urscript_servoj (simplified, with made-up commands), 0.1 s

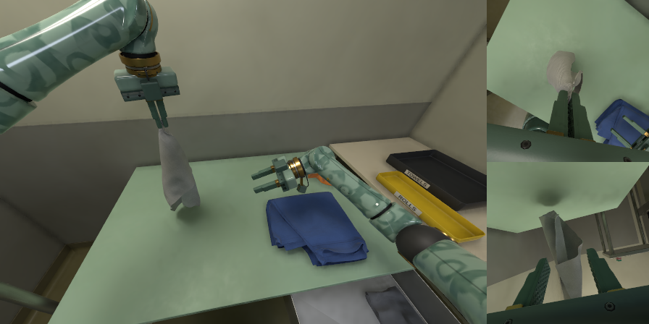R joints 47 37 -37 88 130 -80 -41, 520 -110 1018, 6 91 -41, -100 7 0, 51. L joints 110 20 -75 69 144 -143 -53, 562 141 1232, 14 6 -99, 36 -93 -1, 3. Torso joints 360. Base. Head -8 38. Camera 144 -12 1409, 78 -11 -62, -14 -99 0
right: servoj([0.8131, 0.6372, -0.6450, 1.5313, 2.2682, -1.3990, -0.7075])
right: rq_move(137)
left: servoj([1.9253, 0.3452, -1.3109, 1.2094, 2.5064, -2.5013, -0.9331])
left: rq_move(247)
set_torso([0.360])
set_base([0.000, 0.000, 0.0000])
set_head([-0.1404, 0.6637])

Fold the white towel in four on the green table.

right: servoj([0.8178, 0.6346, -0.6446, 1.5290, 2.2745, -1.4032, -0.7078])
left: servoj([1.9325, 0.3461, -1.3141, 1.2133, 2.5121, -2.5019, -0.9556])
left: rq_move(245)
set_torso([0.358])
set_base([0.000, 0.000, 0.0005])
